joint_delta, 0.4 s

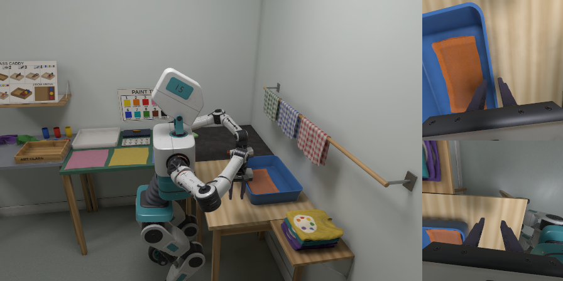R joints 126 74 -107 128 -68 91 -31, 330 -272 132, 1 14 -99, -100 9 0, 47. L joints 102 11 -93 93 96 -88 -8, 438 -15 90, 9 0 -100, -100 0 -9, 32. Torso joints 242. Base. Camera -34 -1416 1024, 18 88 -44, 98 -18 2

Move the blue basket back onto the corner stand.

L467501479503466527501496 B500500500
